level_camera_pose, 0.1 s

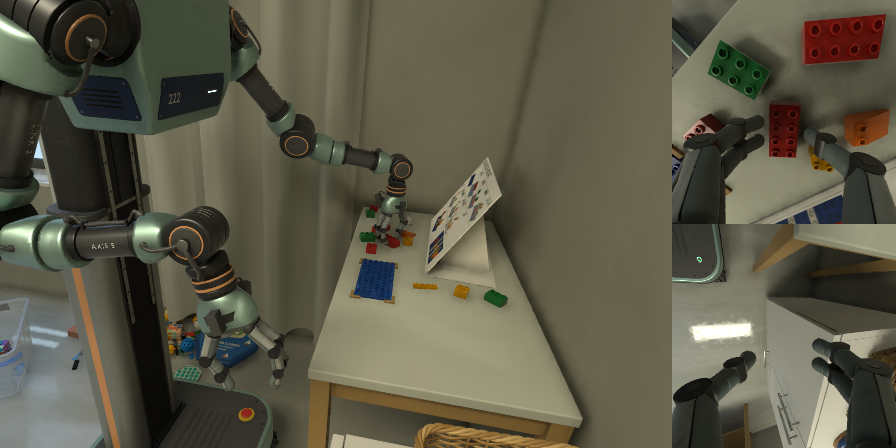R -102 464 464, 32 94 -15, 94 -33 -7, 62, tips 0 -40 146, 12 39 147, -12 39 147. L 208 545 1167, 0 100 0, 80 0 60, 43, tips 0 31 145, 12 -29 146, -12 -29 146. Base. Camera 569, 2 40 92, 100 -6 0
R474616366532594485594467493062t500500500i500500500m500500500 L552636542500600500580500560043t500500500i500500500m500500500 B500500500

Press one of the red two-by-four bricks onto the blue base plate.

L552636542500600500580500560044
